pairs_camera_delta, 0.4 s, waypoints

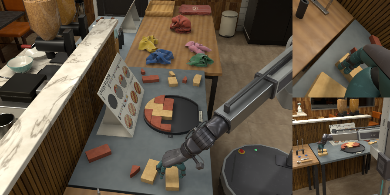R 102 319 1063, 3 81 59, -100 -2 7, 66, tips 15 8 122, 24 88 123, 7 88 123, -8 31 79, -18 32 70. Base. Camera 1745, -2 -81 -59

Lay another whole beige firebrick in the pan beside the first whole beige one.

position x=+6 y=+19 z=+15 rotation rx=+0.0 ry=-0.4 rz=-0.3 grip=+1 thumb thumb_x=+0 thumb_y=+0 thumb_z=+0 index index_x=+0 index_y=+0 index_z=+0 middle middle_x=+0 middle_y=+0 middle_z=+0 ring ring_x=+0 ring_y=+0 ring_z=-1 little little_x=+0 little_y=+0 little_z=+0 | base forward=+0 left=+0 turn_left=+0.0
